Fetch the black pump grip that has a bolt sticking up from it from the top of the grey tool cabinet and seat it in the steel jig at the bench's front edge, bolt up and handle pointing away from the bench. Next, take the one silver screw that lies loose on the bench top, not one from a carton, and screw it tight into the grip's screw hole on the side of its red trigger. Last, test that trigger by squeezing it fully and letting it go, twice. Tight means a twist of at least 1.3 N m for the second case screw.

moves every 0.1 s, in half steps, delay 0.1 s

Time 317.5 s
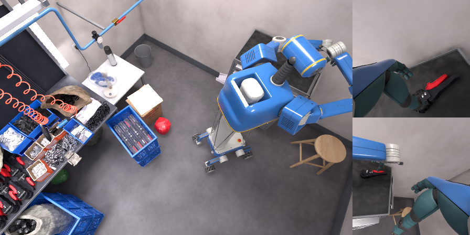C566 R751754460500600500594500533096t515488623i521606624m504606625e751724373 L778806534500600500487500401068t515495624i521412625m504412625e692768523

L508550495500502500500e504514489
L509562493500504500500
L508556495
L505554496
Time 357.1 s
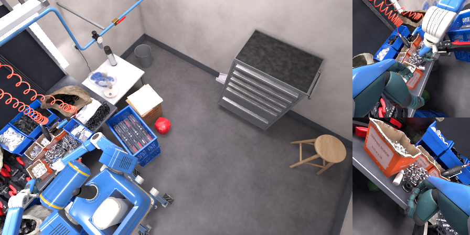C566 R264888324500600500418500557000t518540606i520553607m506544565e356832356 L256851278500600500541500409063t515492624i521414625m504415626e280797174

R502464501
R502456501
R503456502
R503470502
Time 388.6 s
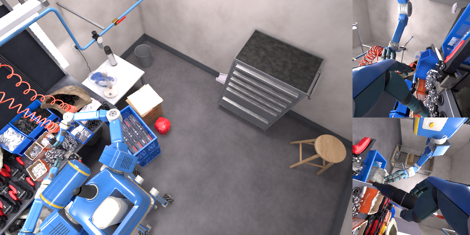C566 R278825348418544462533482408035t516519624i521569626m505568625e388805389 L274856314466569565456549425096t515512623i521394624m504394626e279817184

R543496470508468514500 L514488496516524524500
R542496472508468514500 L514486499516522524500
R542496472507466516500 L514488499516522524500
R540496472507466516500 L514488499516522524500
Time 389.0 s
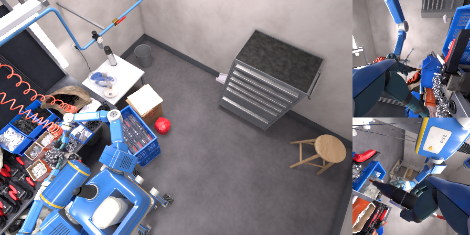C566 R286825342424538447553490416034t516519624i520569625m505567625e389806389 L276853314467556576439549438096t515512623i521394624m504394626e278814184

R536502475507470511500t500521495i500484495m500493498 L514490499516522524500
R531508479507474509500t501512497i500491498m499496500 L513490501516522524500
R520518486505484508500t501508498i500496499m499496500 L513490501515522525500
R510522492t499489505i501508504m499502503 L513490501515522525500
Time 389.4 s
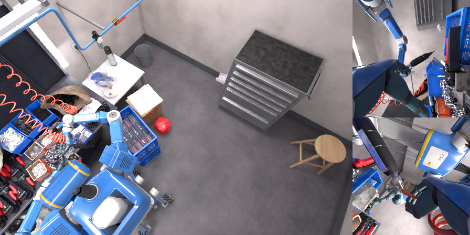C566 R292826337433533434570499429000t516541620i520553621m505559623e387808388 L279851315472541587422543455096t515512623i521394624m504394626e276813185

R505518496t499492505i501505504m500500503 L512492500511514516500
R501502498t499494504m500499502
Rt500502501i500498501m500495500
Rt500505500i500494500m500494500
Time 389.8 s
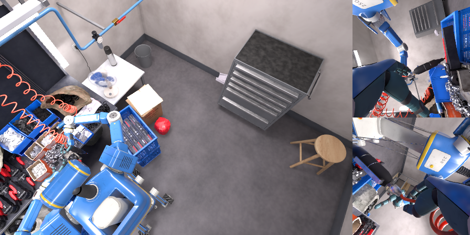C566 R293830336433533433571500429009t515534624i521558626m504558625e387810388 L280850315476533591415538464096t515512623i521394624m504394626e276813186

Rt500506500i500494500m500495500
Rt500505500i500494500m500495500
R503496499500500500500t500505500i500494499m500494500
Rt500505500i500494499m500495500
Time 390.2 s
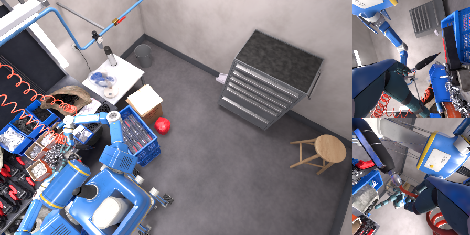C566 R293830336433533433571500429000t515540624i521553626m504552626e387810388 L280850315476533591415538464096t515512623i521394624m504394626e276813186

R502496497t500506500i500495499m500495500
Rt500504499i499498499m500500499
Rt500503499i499499499m500501499
Rt503522491i498485494m501492496
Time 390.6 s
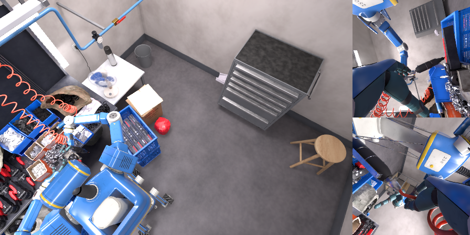C566 R292830336433532433571500429000t515541625i521551626m504549626e387810388 L280850315476533591415538464096t515512623i521394624m504394626e276813186

Rt503525489i498482493m501490496
hold
hold
hold
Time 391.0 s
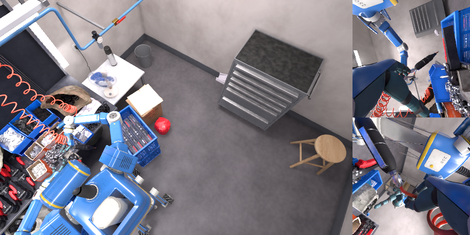C566 R293830336433532433571500429000t514543624i522548625m505547625e387810388 L280850315476533591415538464096t515512623i521394624m504394626e276813186

hold
hold
hold
hold
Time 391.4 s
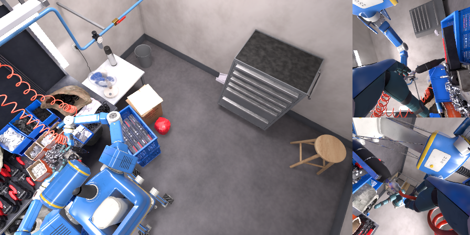C566 R292830336433532433571500429000t514543624i522548625m505547626e387810388 L280850315476533591415538464096t515512623i521394624m504394626e276813186

hold
hold
hold
hold
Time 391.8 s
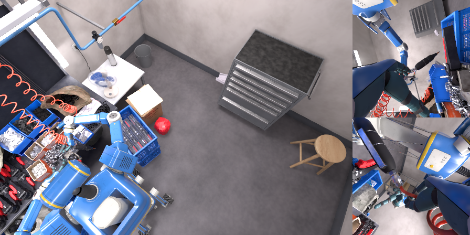C566 R293830336433532433571500429000t514543624i522548625m505547626e387810388 L280850315476533591415538464096t515512623i521394624m504394626e276813186

hold
hold
hold
hold
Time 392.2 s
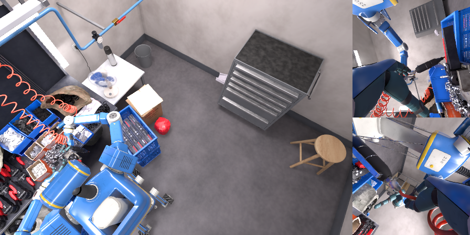C566 R292830336433532433571500429000t514543624i522548625m505547626e387810388 L280850315476533591415538464096t515512623i521394624m504394626e276813186

hold
hold
hold
hold
